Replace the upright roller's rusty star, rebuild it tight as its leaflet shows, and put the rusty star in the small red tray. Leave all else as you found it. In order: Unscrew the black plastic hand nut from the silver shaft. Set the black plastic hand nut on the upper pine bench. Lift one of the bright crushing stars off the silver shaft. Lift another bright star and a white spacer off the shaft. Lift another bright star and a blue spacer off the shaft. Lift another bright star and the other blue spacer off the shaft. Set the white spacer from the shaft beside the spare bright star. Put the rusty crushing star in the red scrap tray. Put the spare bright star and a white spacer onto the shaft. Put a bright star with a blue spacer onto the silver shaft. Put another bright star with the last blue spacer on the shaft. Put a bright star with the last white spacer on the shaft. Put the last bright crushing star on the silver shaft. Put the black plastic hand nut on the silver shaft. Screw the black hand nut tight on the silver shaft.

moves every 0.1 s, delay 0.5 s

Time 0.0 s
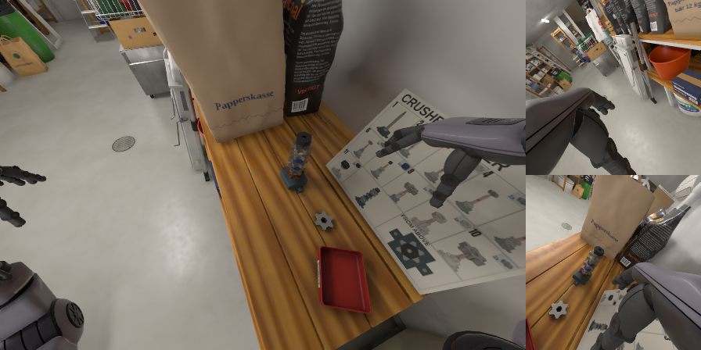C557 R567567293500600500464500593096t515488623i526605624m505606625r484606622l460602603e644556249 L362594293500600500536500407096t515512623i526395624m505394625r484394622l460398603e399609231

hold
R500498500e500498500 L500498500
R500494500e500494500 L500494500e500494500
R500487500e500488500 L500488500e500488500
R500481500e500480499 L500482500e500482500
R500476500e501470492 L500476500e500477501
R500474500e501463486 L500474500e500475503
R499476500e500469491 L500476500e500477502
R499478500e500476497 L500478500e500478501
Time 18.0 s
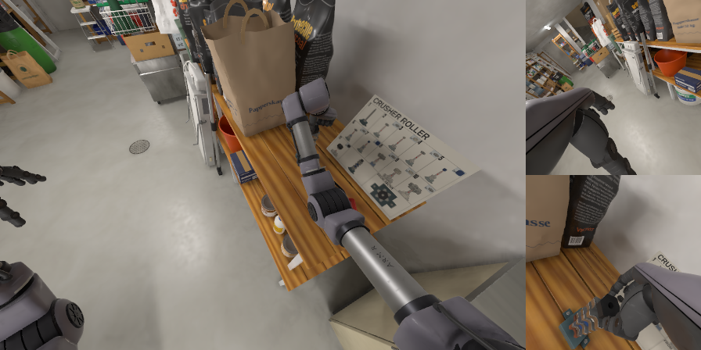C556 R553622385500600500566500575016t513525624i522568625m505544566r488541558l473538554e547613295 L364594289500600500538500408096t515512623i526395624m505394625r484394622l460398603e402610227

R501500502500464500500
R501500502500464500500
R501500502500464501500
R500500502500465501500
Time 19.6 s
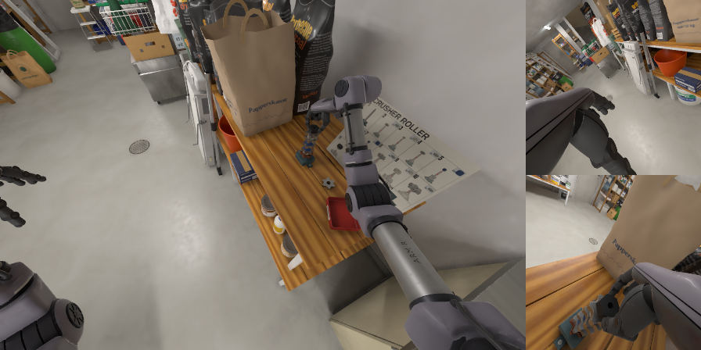C556 R553622386500600500428500569020t513522624i523571625m505545562r488543555l472540551e572610299 L364594289500600500538500408096t515512623i526395624m505394625r484394622l460398603e402610227

Rt501493500i501507500r500499505l500499504
Rt501497500i500502500m500500506r500499506l500499505
Rt501500500i500499500m500500506r500499505l500499504
Ri500498500m500500505r500499504l500499503
hold
Rl500500501
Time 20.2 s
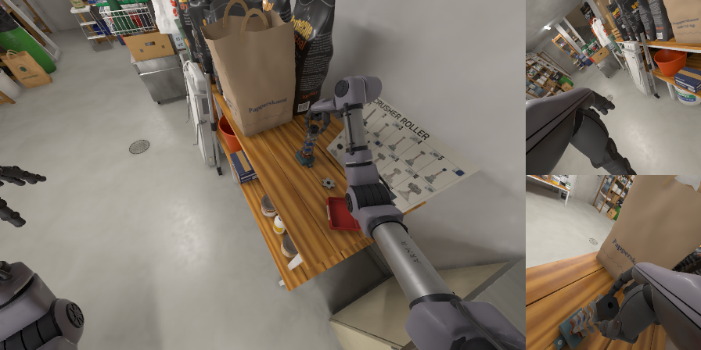C556 R553622386500600500428500569032t514515624i523579625m505544567r488542559l473539554e572610299 L364594289500600500538500408096t515512623i526395624m505394625r484394622l460398603e402610227

Rr500500501
hold
R499500501
R494499504
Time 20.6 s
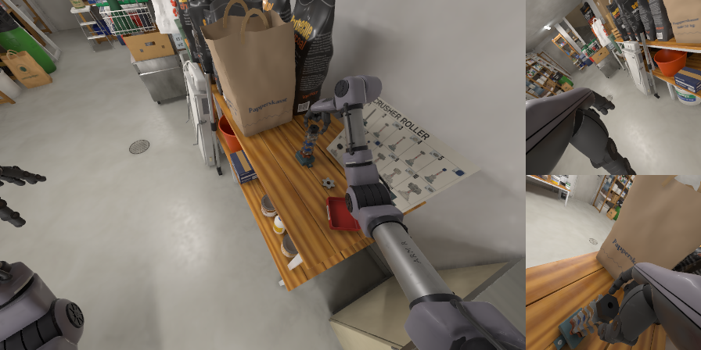C556 R553622386500600500428500569032t515514624i523578625m505544574r489540565l473538559e572610299 L364594289500600500538500408096t515512623i526395624m505394625r484394622l460398603e402610227

R491499508
R494499513
R499499516t500502500
R497499517500501500500t499507500
R491500516t500509500
R484499513t501511500
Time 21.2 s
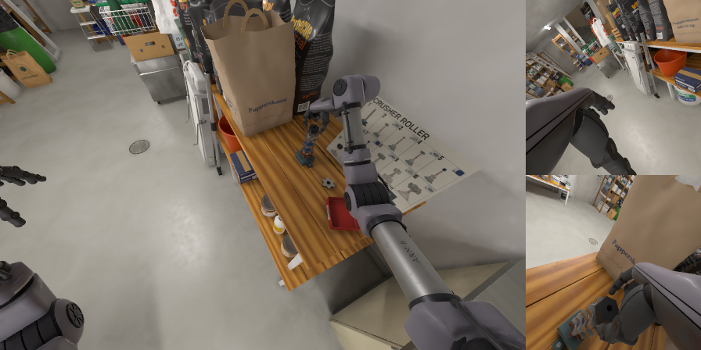C556 R551622388500600500428500569034t515512624i523578625m505544574r489540566l473538559e570608300 L364594289500600500538500408096t515512623i526395624m505394625r484394622l460398603e402610227

R481499507500501500500t504512500
R480500499500502500500t506511500
R482501493t507507501
R488503487500502500500t506501501
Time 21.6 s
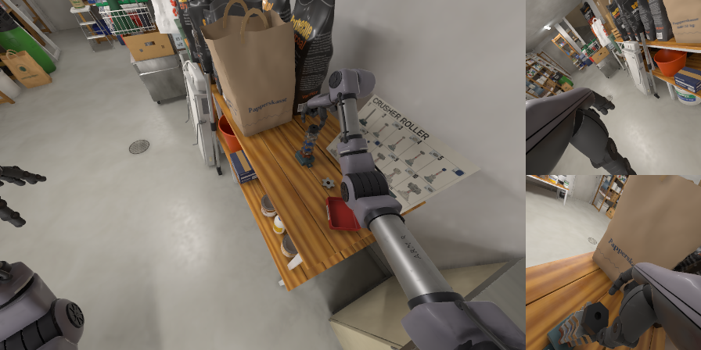C556 R549622394500600499428501570039t512507624i523578625m505544574r489540566l473538559e566600304 L364595289500600500538500408096t515512623i526395624m505394625r484394622l460398603e402610227

R495501484t504497501
R502501483500502500500t500494500
R508499485t498494500
R514500488500501500500t497492500
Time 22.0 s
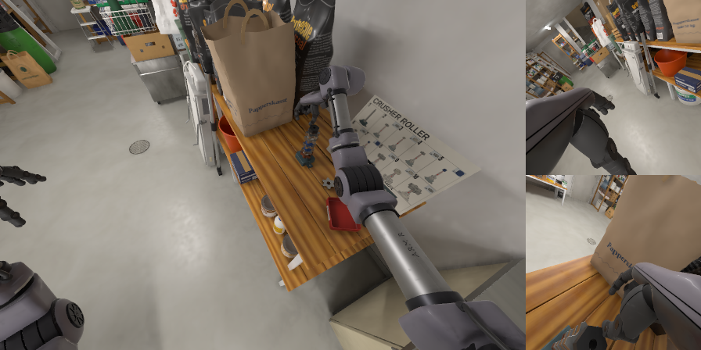C556 R542621395500600499429501571024t514522624i523578625m505544574r489540566l473538559e561599304 L364595289500600500538500408096t515512623i526395624m505394625r484394622l460398603e402610227

R519501494500501500500t496491500
R521501501499501500500t494490500
R520500507500501500500t492492500
R515499514500501500500t490497499
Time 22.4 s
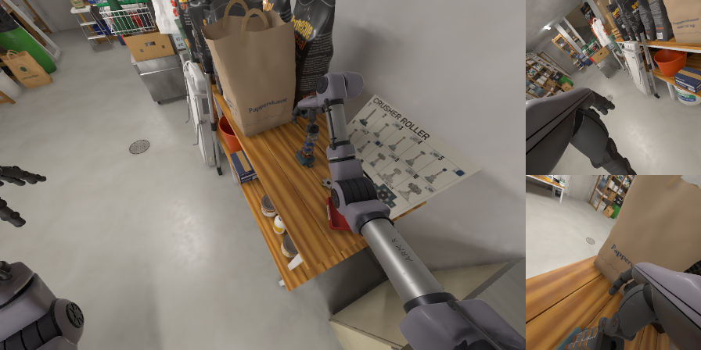C556 R542621388500600500431500572025t518521624i523578625m505544574r489540566l473538559e563608300 L364594289500600500538500408096t515512623i526395624m505394625r484394622l460398603e402610227

R508499517500501500500
R499499518t496505500
R492499517501501500500t498507500
R486499513t501509500
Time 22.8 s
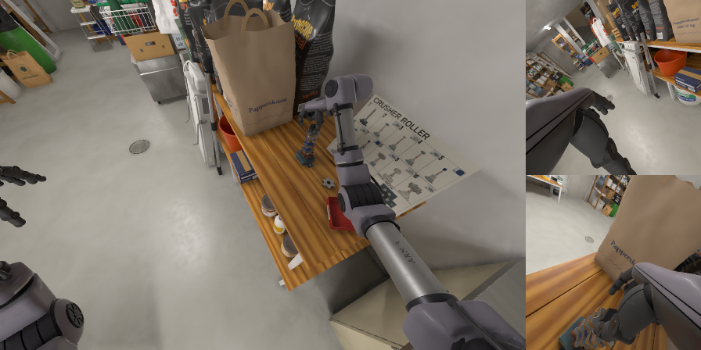C556 R549621388500600500433500574038t517508624i523578625m505544574r489540566l473538559e568609300 L364595289500600500538500408096t515512623i526395624m505394625r484394622l460398603e402610228

R483500508500501500500t503510500
R481500501500501500500t505509501
R482500494500502500500t508507501
R487502487t508502501
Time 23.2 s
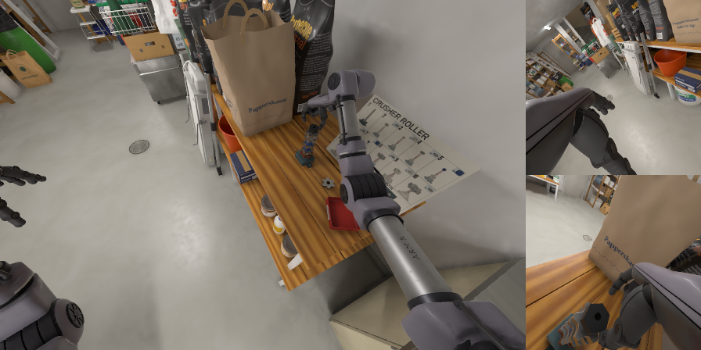C556 R550621395500600499434500575039t509507624i523578625m505544574r489540566l473538559e565601303 L364595289500600500538500408096t515512623i526395624m505394625r484394622l460398603e402610227

R493502484500502500500t507498501
R501501483t505495501
R507501483t503493501
R514501486500501500500t500492500
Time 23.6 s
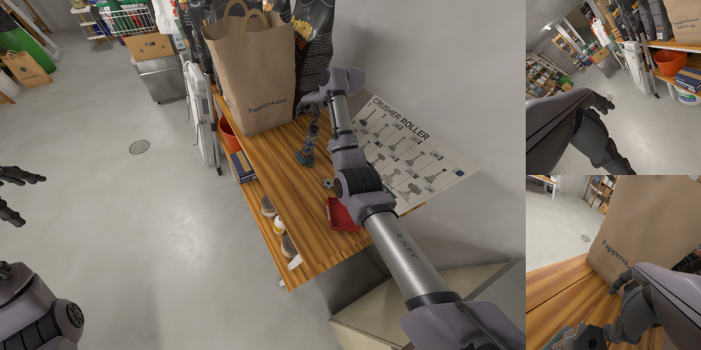C556 R543621396500600500435500576026t511520624i523578625m505544574r489540566l473538559e560600304 L364595289500600500538500408096t515512623i526395624m505394625r484394622l460398603e402610227

R518501492t498491500
R519501499499501500500t495491500
R519500506499502500500t494493500
R516500512
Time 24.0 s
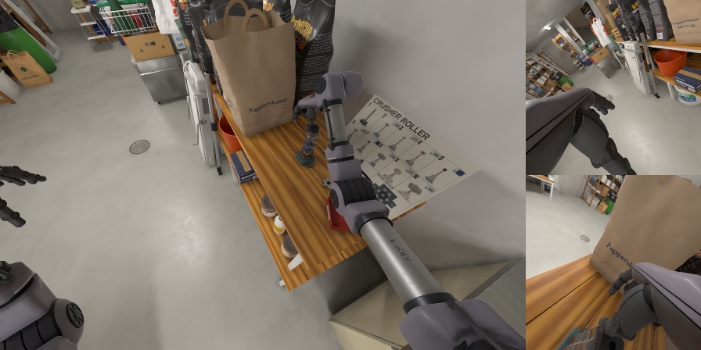C556 R542621389500600500436500577025t519521624i523578625m505544574r489540566l473538559e562608300 L364594289500600500538500408096t515512623i526395624m505394625r484394622l460398603e402610227

R509499516t492502500
R501499518501501500500t494505500
R494499517t495508500
R488499514t499510500
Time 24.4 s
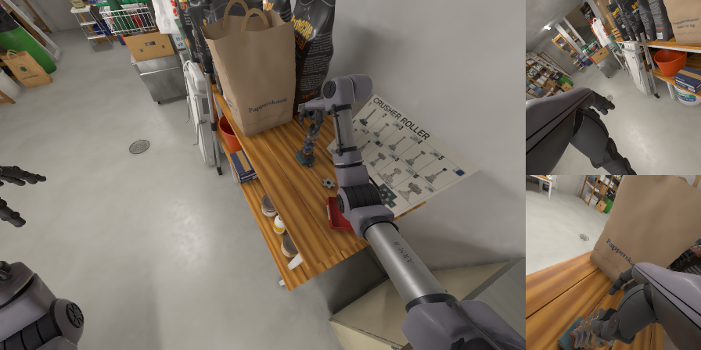C556 R549621388500600499438501579037t520509625i523578625m505544574r489540566l473538559e568610300 L364594289500600500538500408096t515512623i526395624m505394625r484394622l460398603e402610227

R483499510500501500500t502512500
R481500502500502500500t505511500
R481500496t507508500
R485502488500502500500t507503500
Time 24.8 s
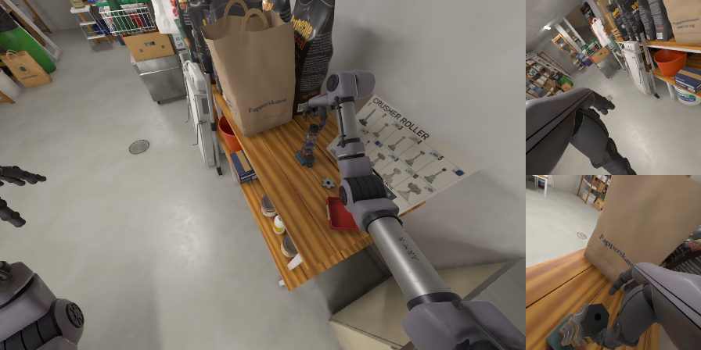C556 R550621395500600499439501579040t511506624i523578625m505544574r489540566l473538559e565602303 L364595289500600500538500408096t515512623i526395624m505394625r484394622l460398603e402610227

R491501484t506498500
R499502482500501500500t504495500
R506501483500501500500t502494501
R512500487t499494501
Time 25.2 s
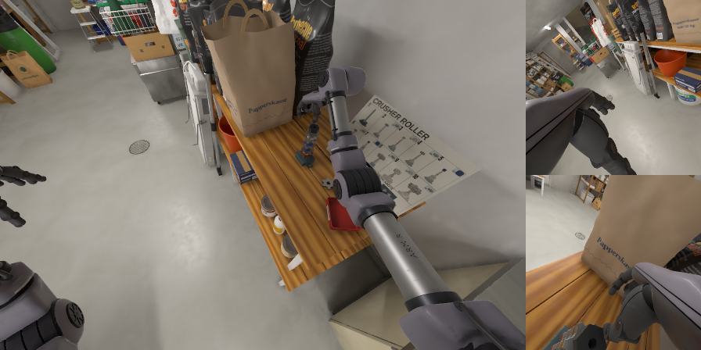C556 R544620396500600500440500580026t511520624i523578625m505544574r489540566l473538559e560600303 L364594289500600500538500408096t515512623i526395624m505394625r484394622l460398603e402610227

R517500491499501500500t497492501
R520500498500502500500t495491501
R520500504t494492500
R518500512500501500500t492496500
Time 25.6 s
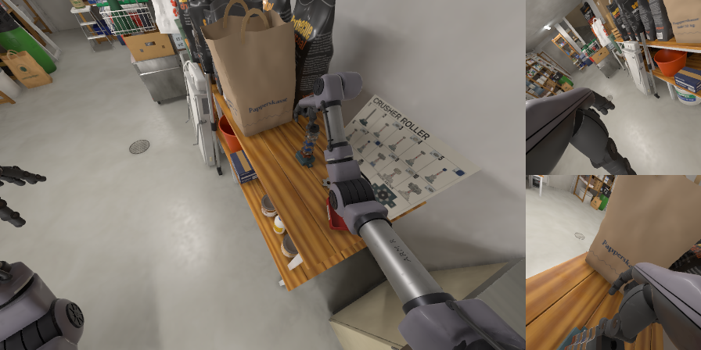C556 R542620389500600500442500581025t519521623i523578625m505544574r489540566l473538559e562609300 L364594289500600500538500408096t515512623i526395624m505394625r484394622l460398603e402610227

R511499517t493501499
R502499518500501500500t494505500
R495499518t497508500
R489499515501501500500t500509500
